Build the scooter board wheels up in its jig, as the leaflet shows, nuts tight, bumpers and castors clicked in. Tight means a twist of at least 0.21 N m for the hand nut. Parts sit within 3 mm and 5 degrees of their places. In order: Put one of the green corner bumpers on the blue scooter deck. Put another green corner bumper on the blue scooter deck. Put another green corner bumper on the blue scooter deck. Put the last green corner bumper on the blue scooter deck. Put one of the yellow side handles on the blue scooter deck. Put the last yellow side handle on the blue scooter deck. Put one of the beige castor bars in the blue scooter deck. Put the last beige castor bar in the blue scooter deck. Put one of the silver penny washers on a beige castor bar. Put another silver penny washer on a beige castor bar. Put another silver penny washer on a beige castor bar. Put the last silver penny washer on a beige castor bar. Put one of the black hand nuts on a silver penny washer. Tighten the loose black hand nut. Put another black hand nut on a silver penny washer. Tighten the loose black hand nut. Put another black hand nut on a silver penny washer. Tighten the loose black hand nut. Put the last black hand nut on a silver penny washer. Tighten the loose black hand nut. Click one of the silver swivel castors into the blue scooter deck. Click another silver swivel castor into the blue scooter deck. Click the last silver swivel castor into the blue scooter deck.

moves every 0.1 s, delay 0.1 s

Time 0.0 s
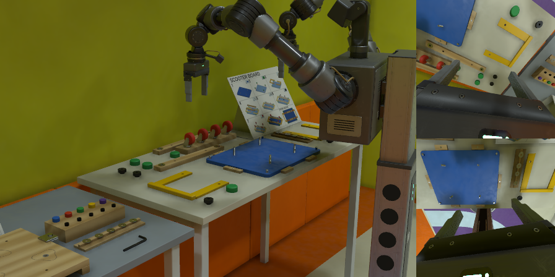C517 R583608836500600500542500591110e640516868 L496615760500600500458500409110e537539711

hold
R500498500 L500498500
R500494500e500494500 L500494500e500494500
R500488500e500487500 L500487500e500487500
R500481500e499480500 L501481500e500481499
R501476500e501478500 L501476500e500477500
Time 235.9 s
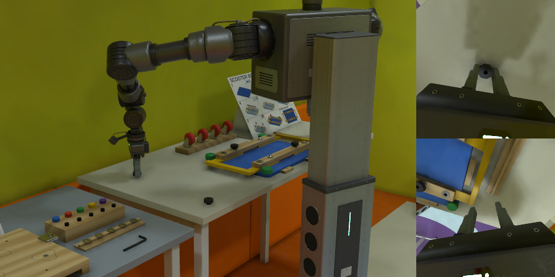C517 R612654862500600500504500600043e666557861 L441685754500600500476500597029e439573709

L518466504500495500500
L534465508500492500500e498482503
L550469512500489500500e500485514
L561477515499486500500
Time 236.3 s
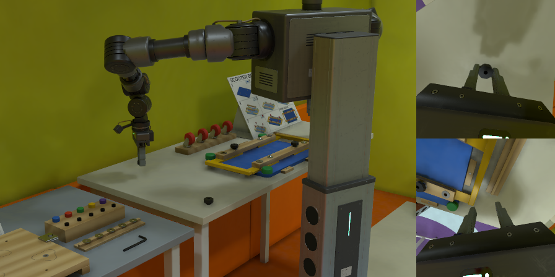C517 R612654862500600500504500600043e666557861 L450672756499600500468499595029e439566709

L566484516499484499500
L567489517500483499500
L569492516500482499500
L569494516500481500500e521505560
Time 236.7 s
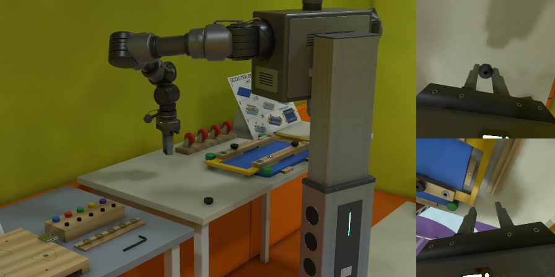C517 R612654863500600500504500600043e666557861 L476666763500600500448499585029e442568726

L568495516500480500500
L568496517500480500500
L570497517500480499500e544501569
L569498516500481499500e551497568
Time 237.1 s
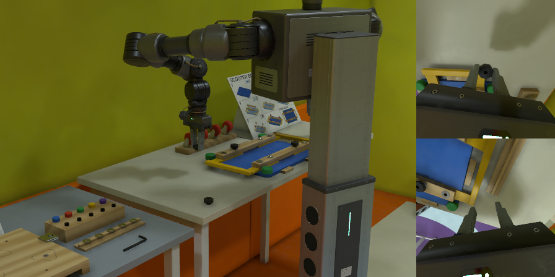C517 R612654862500600500504500600043e666557861 L503664770499600500427499569029e455570752

L568498516499481500500e558499564
L569499516499482500500e562499558
L568501516500484500500e567496552
L567503516501486500500e567500543
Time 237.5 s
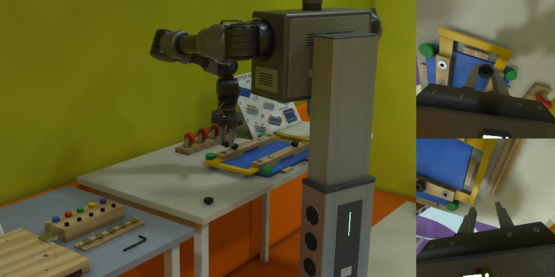C517 R612654863500600500504500600043e666557861 L530664777499600499413500549029e479569777

L565504515500488499500e563507532
L558506513500492499500e557510523
L549509511
L536512508
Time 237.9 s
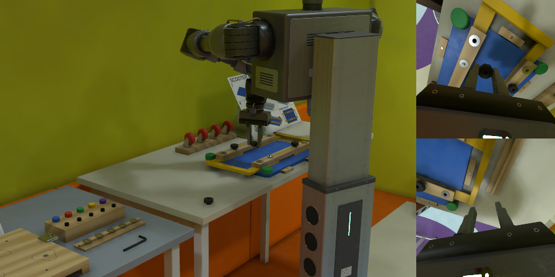C517 R612654863500600500504500600043e666557861 L554666784499600499407500536029e502572788

L524513505
L512512503
L505508501
L501504501
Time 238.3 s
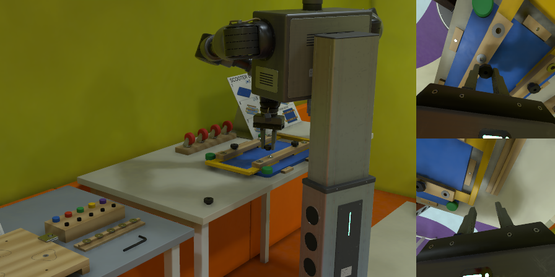C517 R612654863500600500504500600043e666557861 L563671786500600500407500536029e509576789

hold
hold
L500500499
hold
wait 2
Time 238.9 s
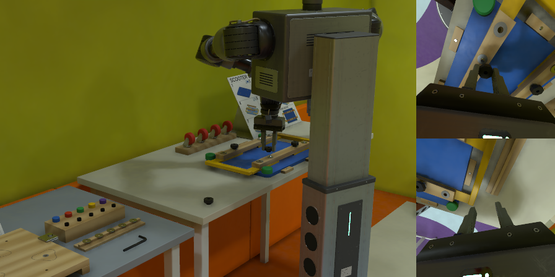C517 R612654862500600500504500600043e666557861 L563671786500600500407500536029e509577789

hold
L500500499
L501500497
L501500494
L502499493
L502499494
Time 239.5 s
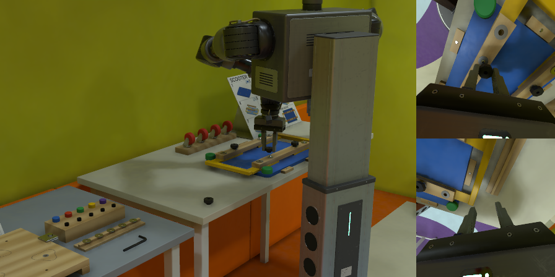C517 R612654862500600500504500600043e666557861 L564671784500600500407500536029e509577789

L502500494
L501501494
L501502494
L501503496
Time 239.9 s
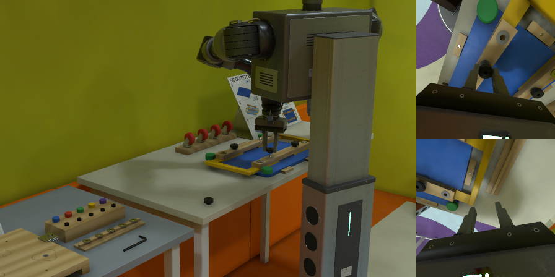C517 R612654863500600500504500600043e666557861 L564672782500600500407500536029e510578789

L500505498
L500506499
L499506500
hold
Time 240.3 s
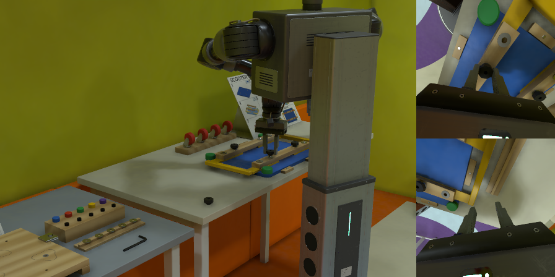C517 R612654862500600500504500600043e666557861 L564674782500600500407500536029e510579789

hold
L500500499
hold
hold
hold
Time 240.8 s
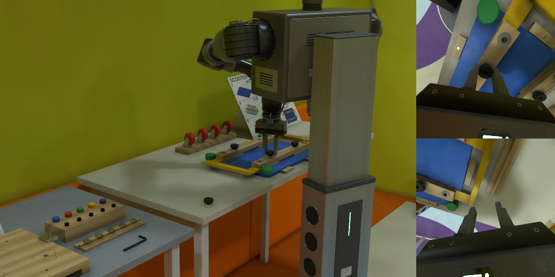C517 R612654863500600500504500600043e666557861 L564674782500600500407500536029e510580788

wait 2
L500500499500524500500
L500500499500548500500
L500500499500562499500e505489503
L500500499500564499500e502495501
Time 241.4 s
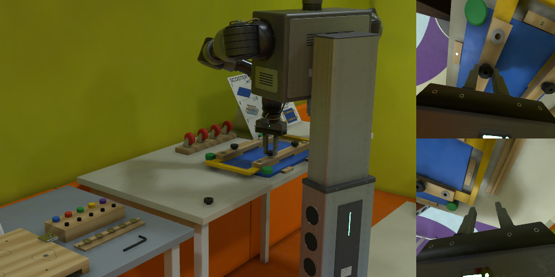C517 R612654863500600500504500600043e666557861 L564674782500600500429500570029e511577789

L500500499500564500500e500500500
L500500499500564500500
L500500499500564500500e500501500
L500500499500564500500
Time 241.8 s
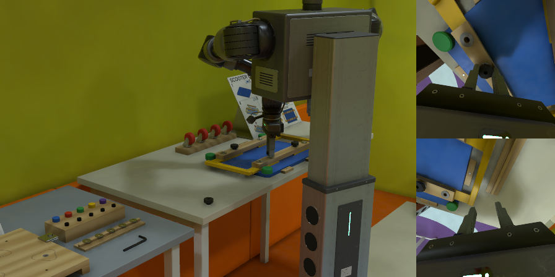C517 R612654863500600500504500600043e666557861 L564674782500600500509500600029e511577790

L500500500500564500500
L500500500500564500500e499502499
L500500500500564500500
L500500500500564500500
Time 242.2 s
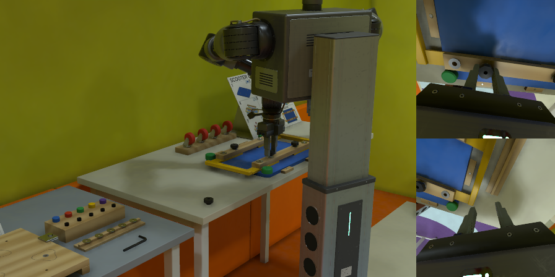C517 R612654862500600500504500600043e666557861 L564674782500600500582500557029e511577789

L500500500500565500500e499503499
L500500500500564500500
L500500500500564500500e500500500
L500500500500564500500e500503499
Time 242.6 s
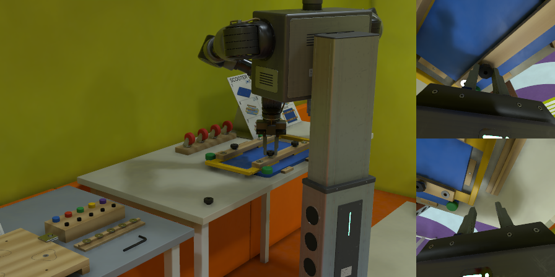C517 R612654862500600500504500600043e666557861 L564674782500600500596500473029e511576790

L500500500500563500500
L500500500500563500500e499503499
L500500500500565500500e500501500
L500500500500564500500
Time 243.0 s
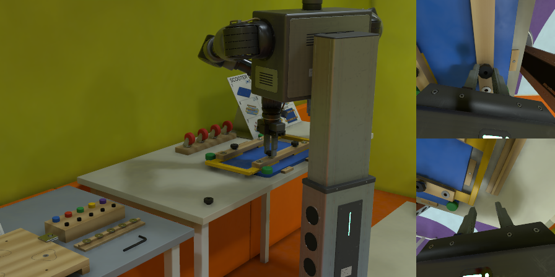C517 R612654862500600500504500600043e666557861 L564674782500600500541500409029e511577789

L500500500500564500500e500501500
L500500499500564500500e499503499
L500500499500564500500
L500500499500565500500e501500500
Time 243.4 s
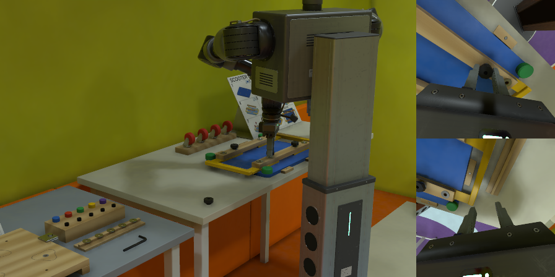C517 R612654863500600500504500600043e666557861 L564674782500600500456500410029e511577789

L500500499500565500500e500500500
L500500499500560500500
L500500499500540500500
L500500499500517500500
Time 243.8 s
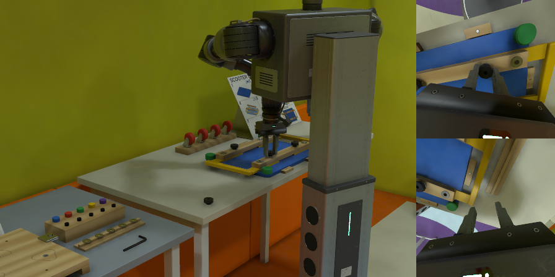C517 R612654863500600500504500600043e666557861 L564674782500600500404500472029e512576790

hold
hold
L500500499500475500513
L500500499500451500500
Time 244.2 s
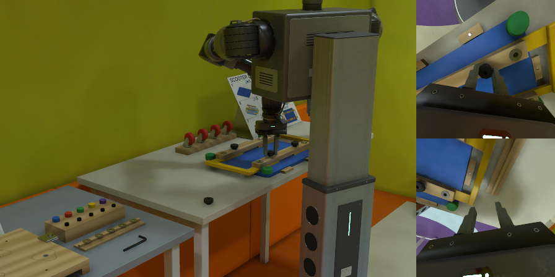C517 R612654863500600500504500600043e666557861 L564674782500600500403500477029e512576790

L500500499500436500500
L500500500500434500500
L500500500500434500500
L500500500500434500500e498503499
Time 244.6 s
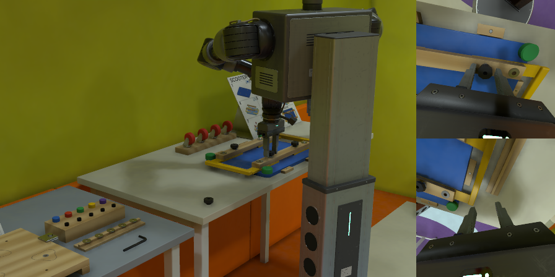C517 R612654862500600500504500600043e666557861 L565674781500600500453500412042e509581788

L500500500500435500500
L500500500500435500500e500502499
L500500500500434500500e502497501
L500500500500435501500
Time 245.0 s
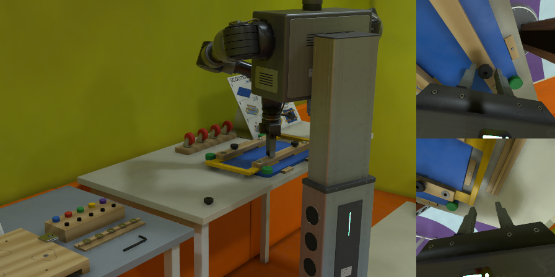C517 R612654863500600500504500600043e666557861 L564674782500600500540499408042e509581788

L500499500500435500500e500502499
L500500499500435500500e501497501
L499500500500435500500
L500500500500435500500
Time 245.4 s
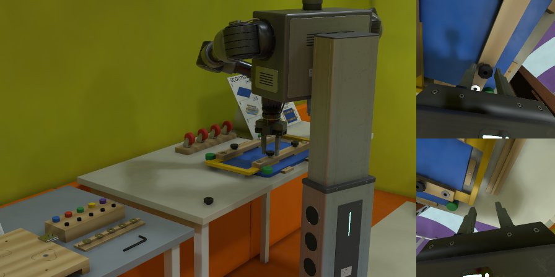C517 R612654863500600500504500600043e666557861 L564674782500600500596500473042e509581788

L500500500500435500500e501499500
L500500500500435501500
L500500500500435501500e502501500
L500500499500435500500e501497501
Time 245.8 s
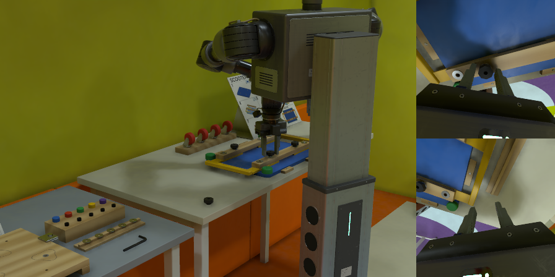C517 R612654862500600500504500600043e666557861 L564674782500600500581500559042e509582788

L500500500500435500500
L500499500500435500500e500500500
L500500499500434500500e501498501
L500500500500435500500
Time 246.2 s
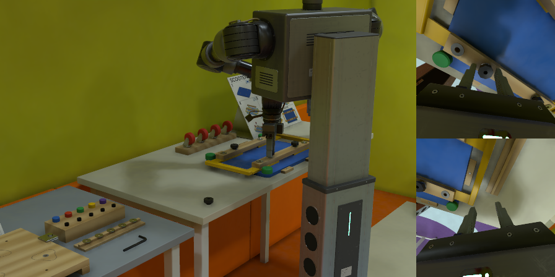C517 R612654862500600500504500600043e666557861 L565674782500600500515500599042e509582788

L500500500500435500500e499503499
L500500500500435500500e500497501
L500500499500435500500
L500500499500439500500e498504499
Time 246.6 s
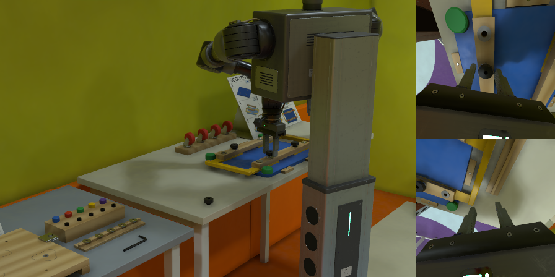C517 R612654862500600500504500600043e666557861 L564674782500600500425500566042e510582788

L500500500500460500500
L500499500500483500500
hold
hold
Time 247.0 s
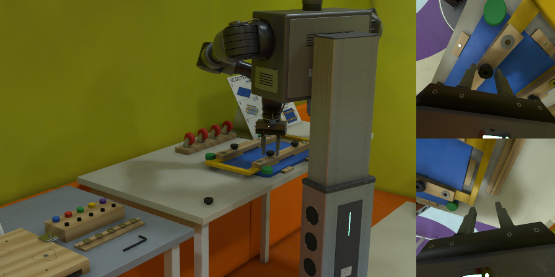C517 R612654863500600500504500600043e666557861 L565674782500600500403500524042e509583787

hold
L500501500500525500481
L499501500500550500500
L499500500500564500500e504487504
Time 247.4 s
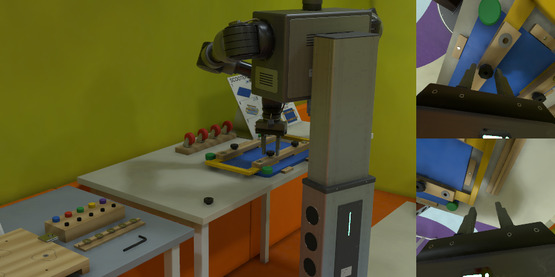C517 R612654862500600500504500600043e666557861 L564674782500600500416500554031e509582788

L500499500500565500500
L500499500500566500500
L500499500500565500492e502494502
L500499500500565500500e501497501
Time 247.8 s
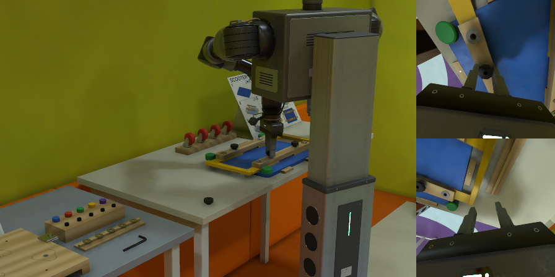C517 R612654862500600500504500600043e666557861 L564674782500600500477500597030e511578789

L500499500500566500500
L500499500500566500500e500500500
L500499500500565500500
L500499500500565500500e500500500
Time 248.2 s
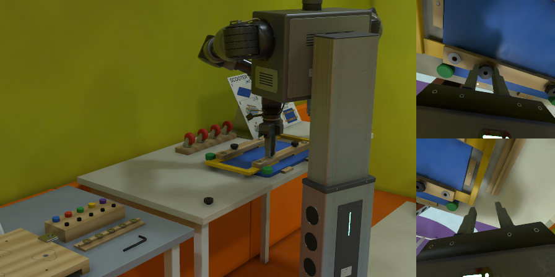C517 R612654862500600500504500600043e666557861 L564674782500600500570500571030e511577789

L500499500500566500500e499503499
L500499500500565500500
L500499500500566500500e501497501
L500499500500566500500e500500500
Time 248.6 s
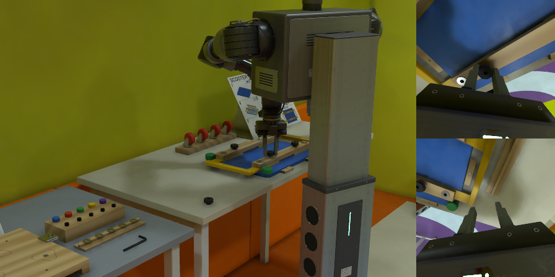C517 R612654862500600500504500600043e666557861 L564675782500600500599500490030e511577789

L500499500500566500500
L500499500500565500500e500500500
L500499500500566500500e499500500
L500499500500566499500
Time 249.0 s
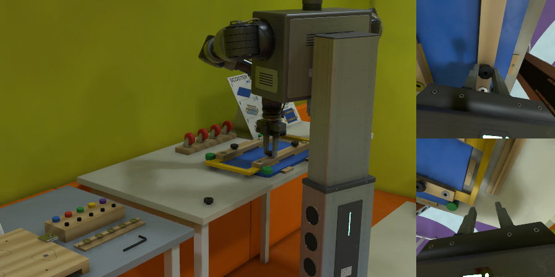C517 R612654862500600500504500600043e666557861 L564675782500600500553500415030e511578789

L500499500500565500500e498503499
L500499500500565500500
L500499500500565500500
L500499500500565500500e499500500
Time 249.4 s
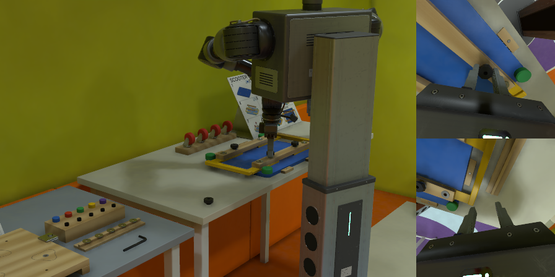C517 R612654862500600500504500600043e666557861 L564675782500600500468500405030e512577790

L500499500500566500500
L500499500500566500500
L500499500500562500500
L500499500500540500500
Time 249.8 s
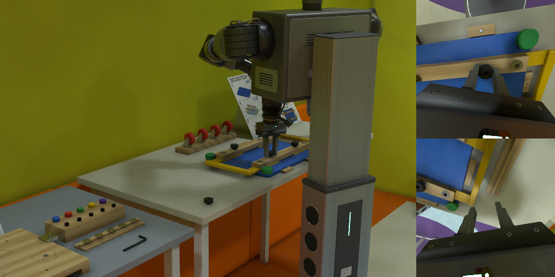C517 R612654862500600500504500600043e666557861 L564675782500600500410500456030e512576790

L500499500500517500500
hold
hold
hold
hold
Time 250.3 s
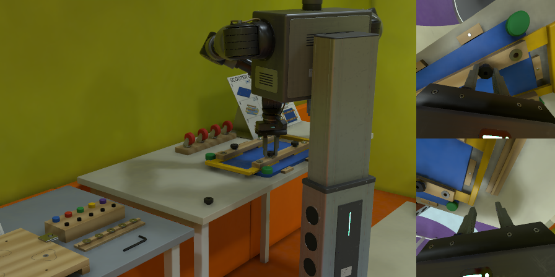C517 R612654863500600500504500600043e666557861 L564675782500600500402500479030e513574790

hold
L500498500
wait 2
L500498500500475500512
L500498500500450500500
L500499500500437500500
L499500500500436500500
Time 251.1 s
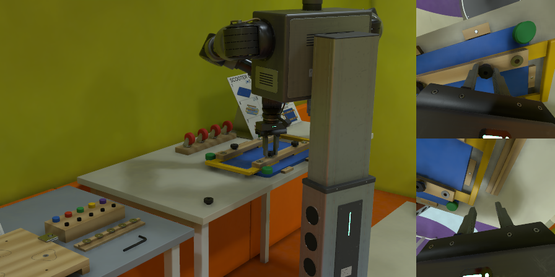C517 R612654863500600500504500600043e666557861 L565674782500600500419500441042e511577789

L500500500500435500500
L500500500500434500500
L500500500500435500500e498505498
L500500499500434500500e500500500
